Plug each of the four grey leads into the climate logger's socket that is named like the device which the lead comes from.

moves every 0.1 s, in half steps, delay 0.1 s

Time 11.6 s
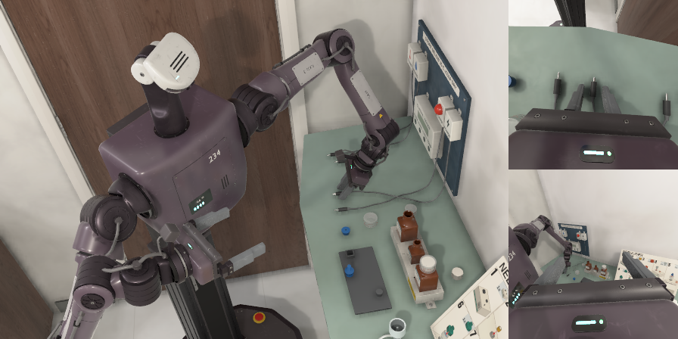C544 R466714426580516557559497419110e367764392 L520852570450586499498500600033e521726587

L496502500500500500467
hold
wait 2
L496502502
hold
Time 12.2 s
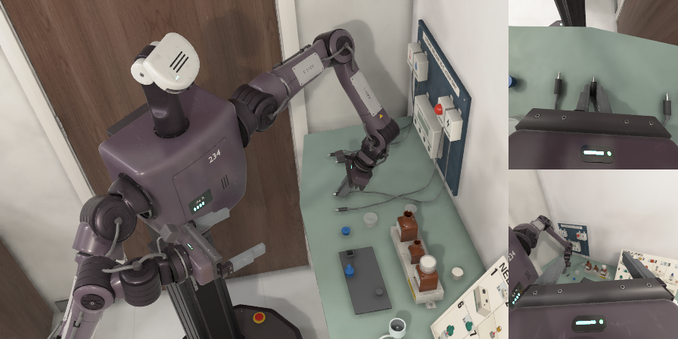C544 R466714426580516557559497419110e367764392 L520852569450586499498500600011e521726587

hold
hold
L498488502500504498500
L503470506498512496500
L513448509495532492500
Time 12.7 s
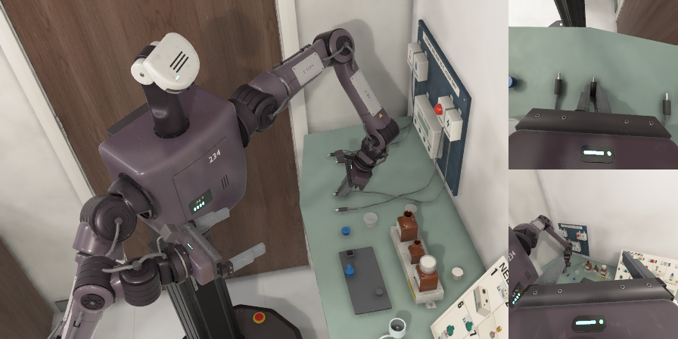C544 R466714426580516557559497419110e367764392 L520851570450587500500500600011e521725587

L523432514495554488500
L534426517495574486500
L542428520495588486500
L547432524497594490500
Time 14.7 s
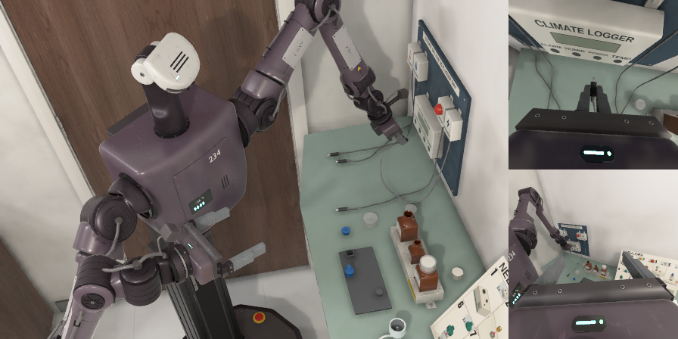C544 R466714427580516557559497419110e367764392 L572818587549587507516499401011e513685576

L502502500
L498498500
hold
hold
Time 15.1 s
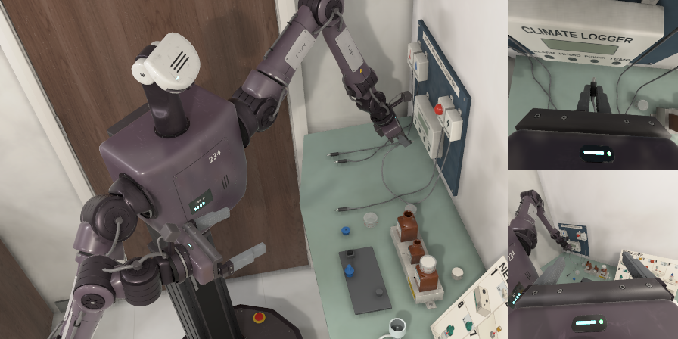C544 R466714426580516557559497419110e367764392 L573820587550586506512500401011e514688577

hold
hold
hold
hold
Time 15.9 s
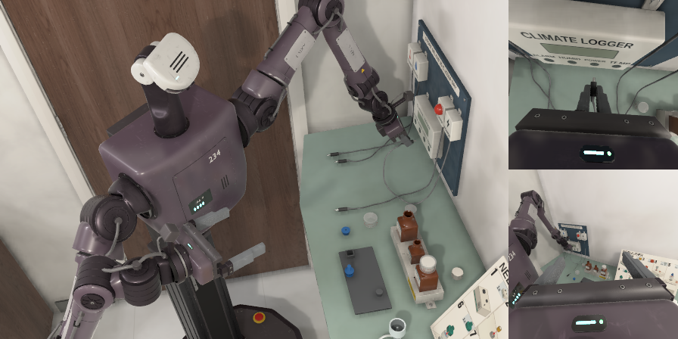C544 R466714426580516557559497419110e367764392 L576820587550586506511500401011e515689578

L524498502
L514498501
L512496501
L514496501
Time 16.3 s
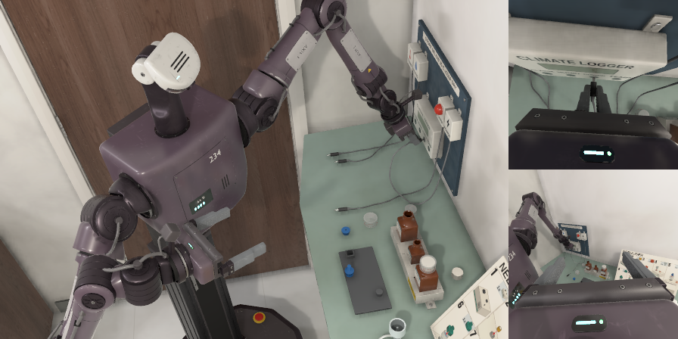C544 R467714426580516557559497419110e367764392 L582820588550586506511500401011e516691578

L520496502
L526496503500500498500
L530498503
L532498503
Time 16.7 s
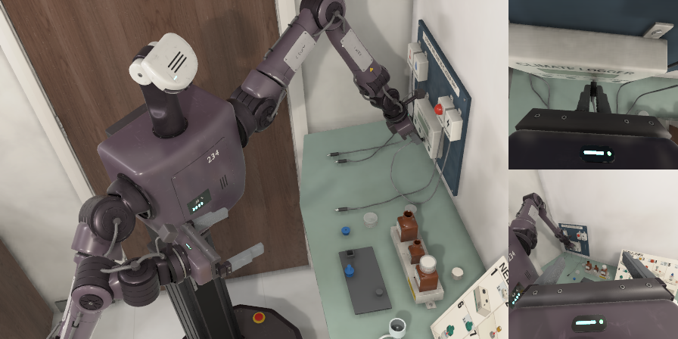C544 R465714426580516558559497419110e367764392 L583820588548587505511500401011e516692579

hold
L524498502
L514498501
L504498500
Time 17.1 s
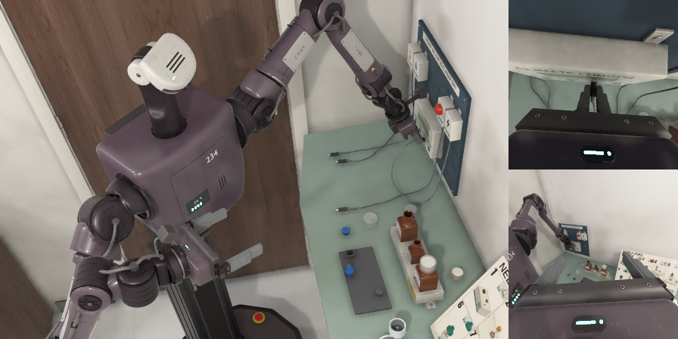C544 R465714426580516558559497419110e367764392 L584820588548588506511500401011e517692579

L498498498
L494498499
hold
hold
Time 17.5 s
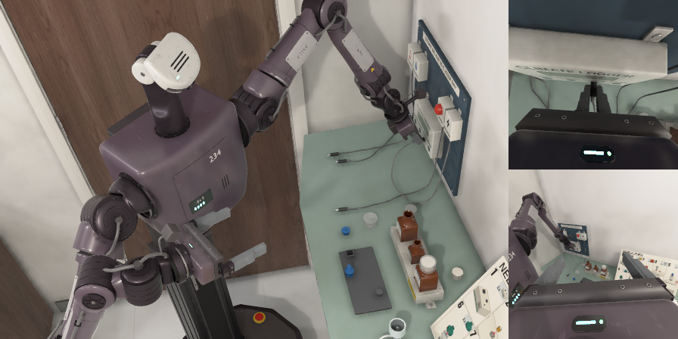C544 R467714426580516557559497419110e367764392 L584820588550587506511500401011e516691578

hold
hold
L494496497500500500522
hold
hold
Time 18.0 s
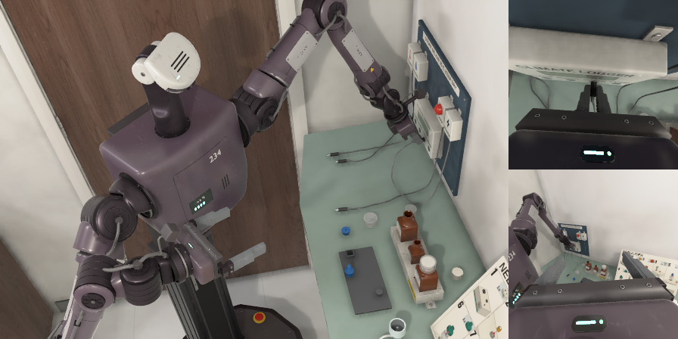C544 R467714427580516557559497419110e367764392 L584820588550586506511500401011e516691578

hold
hold
L496496500
hold
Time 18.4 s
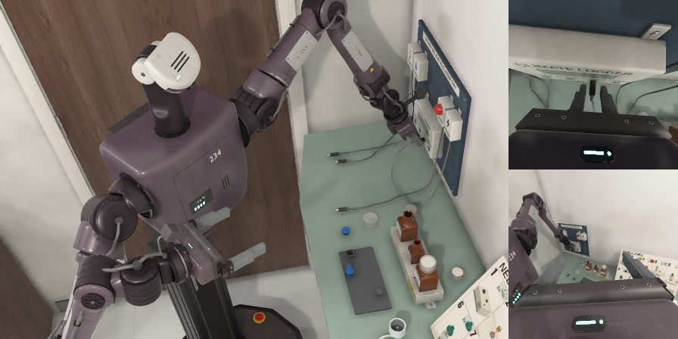C544 R466714426580516557559497419110e367765392 L583820588550586506511500401033e516691578

L498500502
L496498500
L486486499500498500500
L476474496500492500500
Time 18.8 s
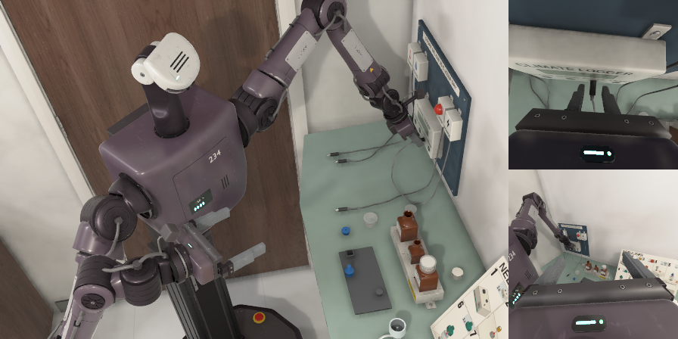C544 R466714427580516557559497419110e367764392 L583820588550586506511500401033e516691578

L459468490498474504500e484462481
L444470481497452508500e482460480
L437478476495434509500e485472487
L435490472493422507500e492490497
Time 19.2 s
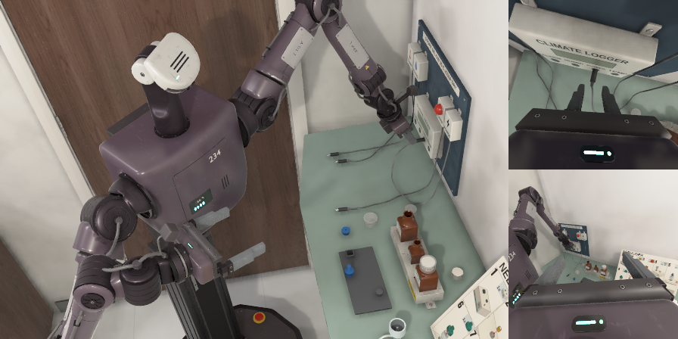C544 R466714427580516557559497419110e367765392 L575814586545588514531499405033e512683575

L435500472490416505500e501506506
L437506472490416505500e511520511
L437514472492414503500e519532514
L433518470492410501500e524544516
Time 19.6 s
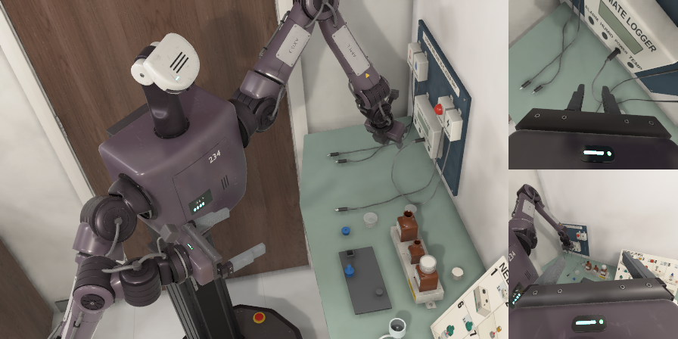C544 R466714426580516557559497419110e367764392 L561814579527591531580496440033e512683576

L430522467492406501500e526552518
L430528465494404501500
L430534465494404503500
L432536463496402504500
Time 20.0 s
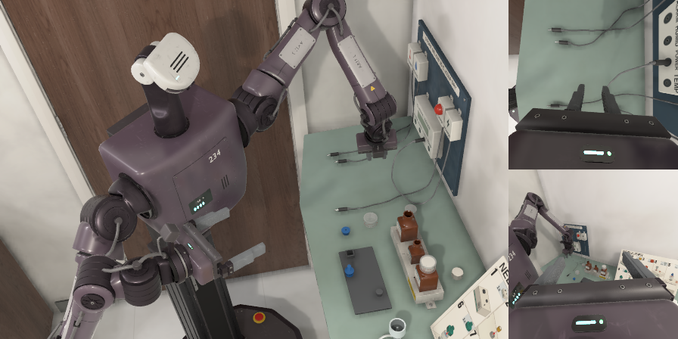C544 R466714426580516557559497419110e367764392 L547819572502593536600495507033e517694580

L434540460499402506500
L436542460499402506500
L440544460501404508500
L442546460503406510500
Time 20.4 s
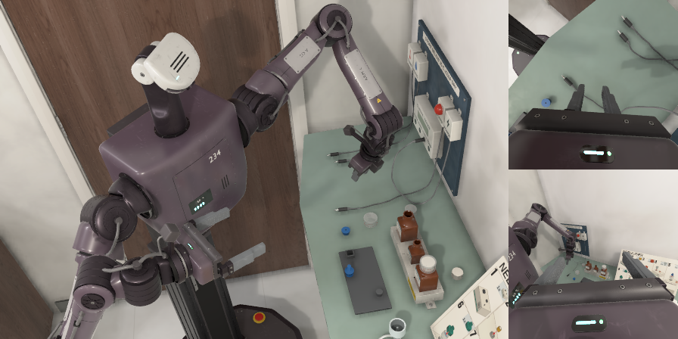C544 R466714426580516557559497419110e367764392 L533828563475593525568499573033e520708584

L448544465503416512500
L459538470503430512500
L472532479501452508500
L483524486500472504500
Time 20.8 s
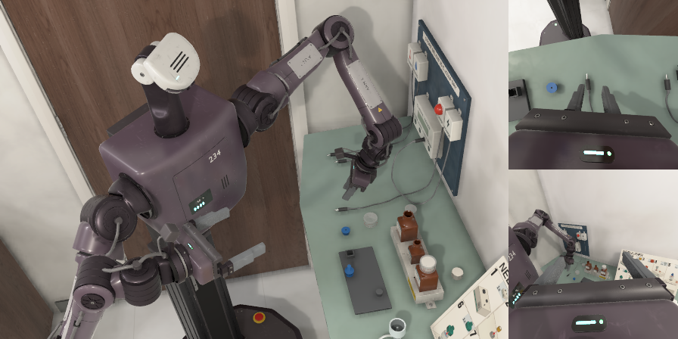C544 R466714426580516557559497419110e367764392 L522838555456590505511500599033e521717586

L491514493500486502500
L494506499
hold
L498498500500500500500
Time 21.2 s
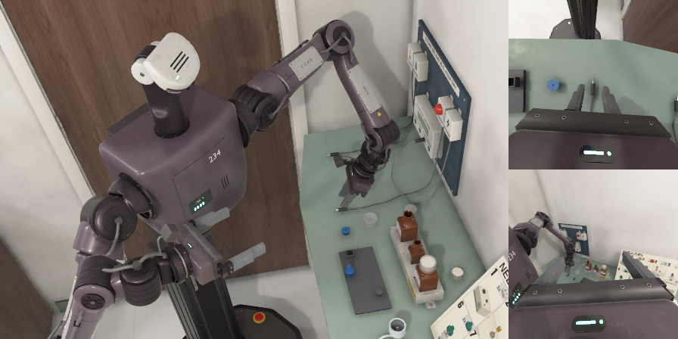C544 R466714426580516557559497419110e367764392 L520842553454589499498500600033e521720586

hold
hold
hold
L500510500498500502500
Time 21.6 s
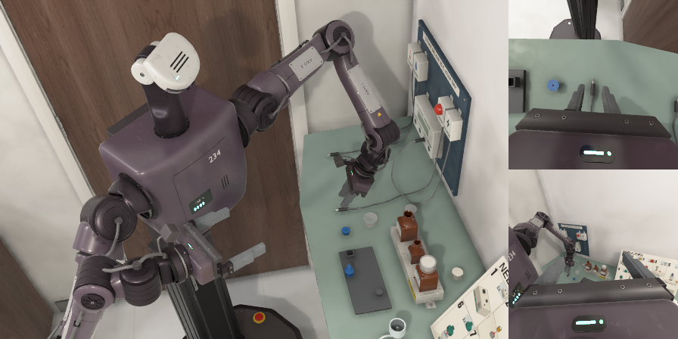C544 R466714426580516557559497419110e367764392 L520842553454589499497500600033e521720586

L500520502499502506500
L498532502501502506500
L500540500500502504500
L498536500
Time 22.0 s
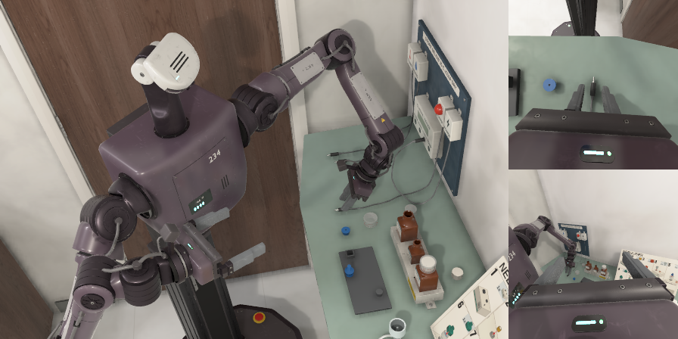C544 R466714426580516557559497419110e367764392 L520847553450587499498500600033e522726586

L496526500
L496512502
hold
L496502500500500500468
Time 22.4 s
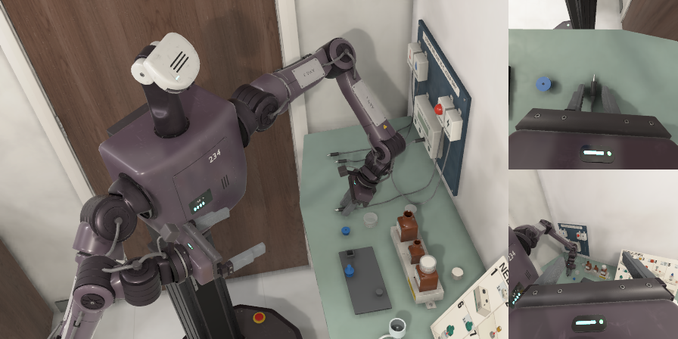C544 R466714426580516557559497419110e367764392 L520852553450587499499500600032e522733586

hold
hold
hold
hold
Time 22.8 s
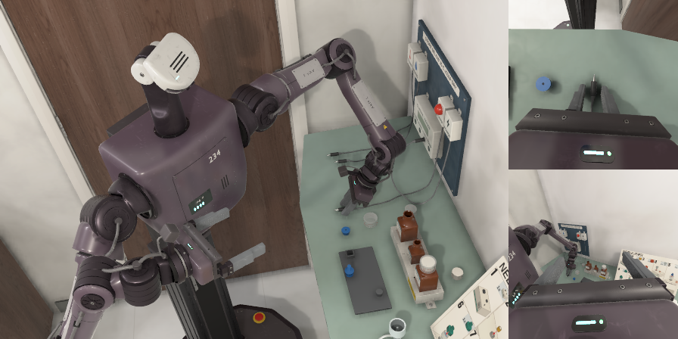C544 R466714426580516557559497419110e367764392 L520852553450586500499500600022e522733586

L496502500
hold
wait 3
L498486502500504498500
L503468508498512496500
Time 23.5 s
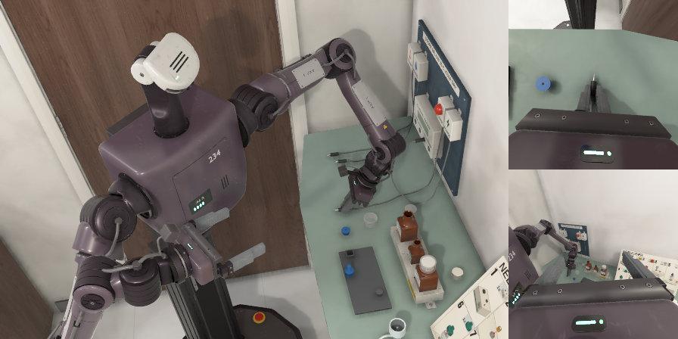C544 R466714426580516557559497419110e367764392 L520852553450586500499500600010e522733586

L512448523495532492500
L522434538493554489500
L533426551492574485500
L542424560494590484500
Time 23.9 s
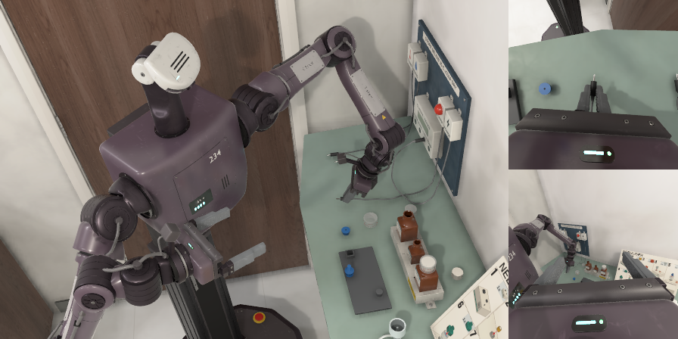C544 R466714426580516557559497419110e367764392 L523842558456589508523503597010e521722586

L546428564499596488500
L549434566501598492500
L551440567502598496500e481416474
L551444565504598498500e477416470
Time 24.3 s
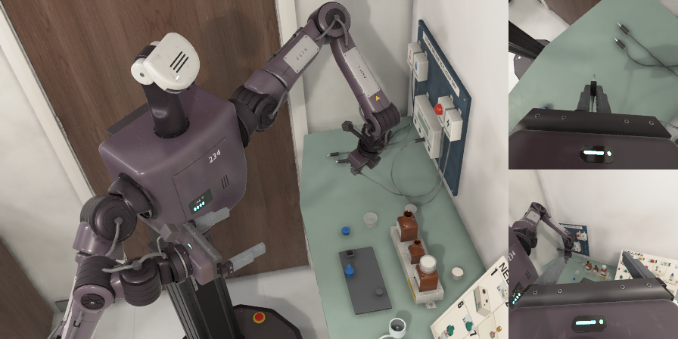C544 R466714426580516557559497419110e367764392 L534826571479593530582500558010e518703584

L552450563504598498500e471424473
L552458561504594498500e467432475
L550470557504590498500
L547478554502588498500
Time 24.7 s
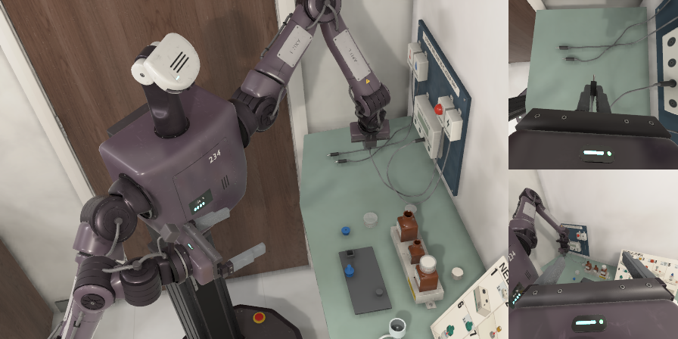C544 R466714426580516557559497419110e367764392 L546816586506592538599498488010e512685577

L545488552502584498500
L545494550502582496500
L547504548503582492500
L547512546505582491500
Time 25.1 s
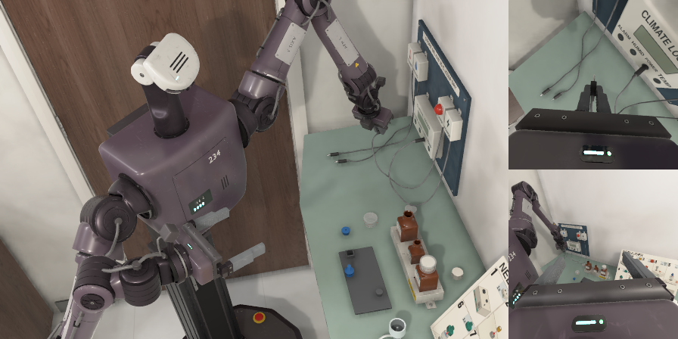C544 R466714426580516557559497419110e367764392 L556813597530591528572498431010e507679576

L547520544507576491500
L544524538507566489500
L532522523505546491500
L521518512504524496500
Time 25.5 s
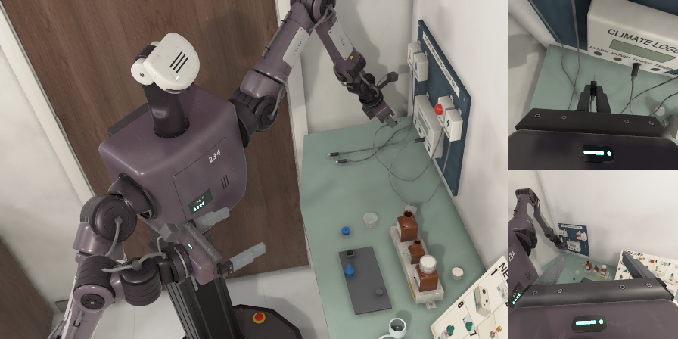C544 R466714426580516557559497419110e367764392 L567817607547588510523499403010e511687580

L511510505502510498500
L502502500
hold
hold
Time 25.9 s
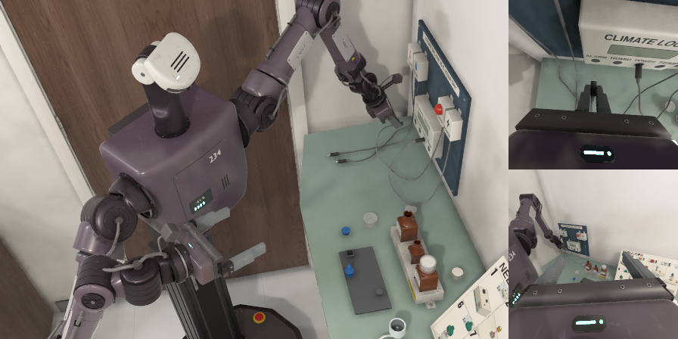C544 R466714426580516557559497419110e367764392 L571820609550587506512500401010e512691582

hold
hold
hold
hold
L506498501
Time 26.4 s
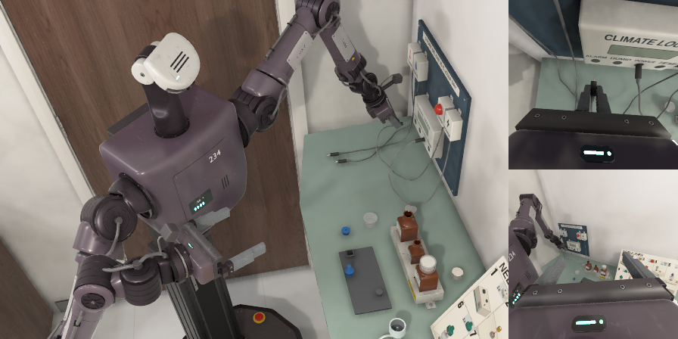C544 R466714427580516557559497419110e367764392 L571820609550587506512500401010e513691582

L518500502500500498500
L524500502
L524498504
L520496504
